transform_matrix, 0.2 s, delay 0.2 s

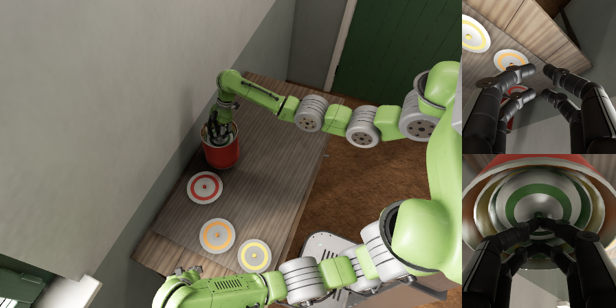R 711 -107 170, 12 35 -93, -95 32 0, 0, tips 18 -6 146, 18 9 147, -18 5 146, -18 -6 146. L 520 421 244, 25 -28 -93, 75 67 0, 8, tips 18 12 146, 18 -12 147, -18 -11 146, -18 11 146. Base. Camera 281 491 1167, 29 -46 -84, -90 -44 -6
right matrix: -0.298 -0.947 0.120 0.711 -0.879 0.321 0.352 -0.107 -0.372 -0.001 -0.928 0.170; gripper: 0.000; thumb: 0.018 -0.006 0.146; index: 0.018 0.009 0.147; middle: -0.018 0.005 0.146; ring: -0.018 -0.006 0.146
left matrix: -0.619 0.745 0.247 0.520 0.691 0.667 -0.279 0.421 -0.373 -0.002 -0.928 0.244; gripper: 0.008; thumb: 0.018 0.012 0.146; index: 0.018 -0.012 0.147; middle: -0.018 -0.011 0.146; ring: -0.018 0.011 0.146
base: 0.000 0.000 0.000

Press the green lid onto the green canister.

right matrix: -0.298 -0.947 0.120 0.708 -0.880 0.321 0.351 -0.106 -0.371 -0.001 -0.929 0.153; thumb: 0.019 0.011 0.137; index: 0.018 -0.015 0.134; middle: -0.018 -0.017 0.133; ring: -0.018 0.016 0.133
left matrix: -0.619 0.745 0.247 0.520 0.691 0.667 -0.279 0.421 -0.373 -0.002 -0.928 0.245; thumb: 0.018 0.012 0.147; middle: -0.018 -0.012 0.146; ring: -0.018 0.012 0.146
